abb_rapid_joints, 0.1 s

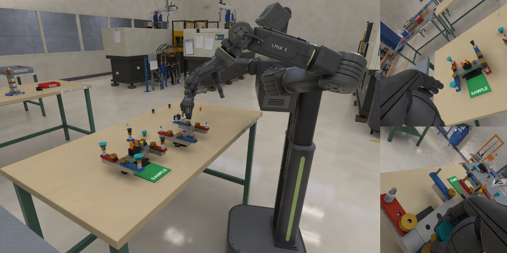R joints 94 30 -107 101 105 -38 -22, 467 21 115, 0 2 -100, 8 100 2, 9, tips 13 26 104, 20 49 105, 5 47 105, -8 35 48, -18 34 44. L joints 68 122 -43 119 111 -71 5, 317 472 349, 0 0 -100, -100 0 0, 81, tips 13 10 103, 18 -89 104, 3 -89 105, -11 -90 102, -24 -88 86. Torso joints 744. Base. Camera 220 1203 521, 19 -91 -36, -98 -20 0
T_ROB_R: MoveAbsJ [94.1,29.7,-106.6,101.3,104.7,-38.5,-22.5], vmax, fine, tool0;
T_ROB_R: g_MoveTo 9.0;
T_ROB_R: Set_thumb [13.4,26.1,104.0];
T_ROB_R: Set_index [20.0,48.6,105.0];
T_ROB_R: Set_middle [5.3,46.8,105.0];
T_ROB_R: Set_ring [-8.0,34.8,47.6];
T_ROB_R: Set_little [-17.9,33.6,43.5];
T_ROB_L: MoveAbsJ [67.6,122.1,-43.5,118.5,111.1,-70.5,5.0], vmax, fine, tool0;
T_ROB_L: g_MoveTo 80.6;
T_ROB_L: Set_thumb [12.6,10.3,103.3];
T_ROB_L: Set_index [17.8,-89.0,104.3];
T_ROB_L: Set_middle [3.4,-89.5,105.3];
T_ROB_L: Set_ring [-10.6,-90.1,102.1];
T_ROB_L: Set_little [-23.7,-87.8,85.8];
Set_torso [743.7];
Set_base [0.0,0.0,0.0];

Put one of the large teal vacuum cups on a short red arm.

T_ROB_R: MoveAbsJ [93.0,18.2,-105.3,86.2,106.2,-37.9,-19.4], vmax, fine, tool0;
T_ROB_R: g_MoveTo 0.0;
T_ROB_R: Set_thumb [14.7,38.5,100.2];
T_ROB_R: Set_index [18.5,41.4,102.4];
T_ROB_R: Set_middle [5.3,40.8,102.5];
T_ROB_R: Set_ring [-8.1,34.9,47.4];
T_ROB_R: Set_little [-17.6,33.7,43.6];
T_ROB_L: MoveAbsJ [67.7,122.1,-43.5,118.5,111.2,-70.5,5.0], vmax, fine, tool0;
Set_base [-0.1,0.0,0.0];
